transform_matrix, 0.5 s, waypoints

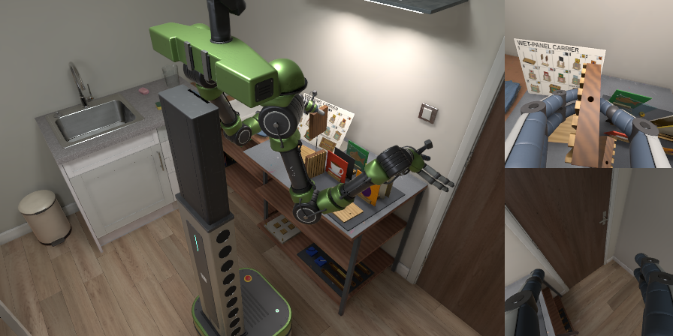R 472 -558 560, 71 -50 -50, -57 -82 0, 126, tips 0 -75 146, 12 74 147, -12 74 147. L 738 204 352, 76 9 -64, 12 -99 0, 23, tips 0 19 144, 12 -21 146, -12 -21 147. Base. Camera -547 -916 1331, 46 63 -63, 79 -62 -4
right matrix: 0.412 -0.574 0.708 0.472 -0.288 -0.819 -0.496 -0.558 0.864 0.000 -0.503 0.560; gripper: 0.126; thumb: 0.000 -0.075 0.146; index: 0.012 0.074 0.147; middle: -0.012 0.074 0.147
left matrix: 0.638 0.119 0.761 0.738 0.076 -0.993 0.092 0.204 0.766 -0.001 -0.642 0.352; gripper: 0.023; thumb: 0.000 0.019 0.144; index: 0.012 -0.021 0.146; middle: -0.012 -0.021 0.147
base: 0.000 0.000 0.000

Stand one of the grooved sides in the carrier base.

right matrix: 0.411 -0.574 0.708 0.472 -0.289 -0.819 -0.495 -0.558 0.864 -0.001 -0.503 0.560
left matrix: 0.638 0.145 0.756 0.739 0.088 -0.989 0.116 0.204 0.765 -0.007 -0.644 0.334; gripper: 0.008; thumb: 0.000 -0.009 0.130; index: 0.012 0.006 0.134; middle: -0.012 0.007 0.135
